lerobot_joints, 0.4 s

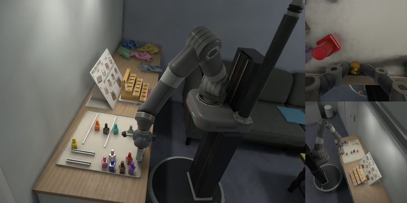R joints -48 42 -25 127 37 24 82, 428 164 812, -1 -5 -100, -17 -98 5, 26, tips 0 -26 176, 30 124 157, 0 24 178, -30 124 157. Torso joints 798. Base. Camera 558 920 1687, -16 -81 -57, -99 10 13
{"j1.pos": -48.2, "j2.pos": 42.0, "j3.pos": -24.6, "j4.pos": 126.8, "j5.pos": 37.2, "j6.pos": 24.0, "j7.pos": 81.5, "grip.pos": 17, "thumb_x.pos": 0.0, "thumb_y.pos": -26.0, "thumb_z.pos": 175.9, "index_x.pos": 30.3, "index_y.pos": 124.3, "index_z.pos": 157.1, "middle_x.pos": 0.0, "middle_y.pos": 23.7, "middle_z.pos": 178.2, "ring_x.pos": -30.3, "ring_y.pos": 124.4, "ring_z.pos": 157.3, "t1.pos": 797.7, "forward.pos": 0.0, "left.pos": 0.0, "turn_left.pos": 0.0}

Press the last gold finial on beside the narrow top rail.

{"j1.pos": -47.7, "j2.pos": 42.3, "j3.pos": -24.0, "j4.pos": 126.8, "j5.pos": 37.7, "j6.pos": 23.4, "j7.pos": 81.3, "grip.pos": 12, "thumb_x.pos": 0.0, "thumb_y.pos": -21.0, "thumb_z.pos": 175.9, "index_x.pos": 30.3, "index_y.pos": 124.6, "index_z.pos": 156.9, "middle_x.pos": 0.0, "middle_y.pos": 18.7, "middle_z.pos": 178.2, "ring_x.pos": -30.3, "ring_y.pos": 123.8, "ring_z.pos": 157.0, "t1.pos": 797.7, "forward.pos": 0.2, "left.pos": 0.0, "turn_left.pos": 0.0}
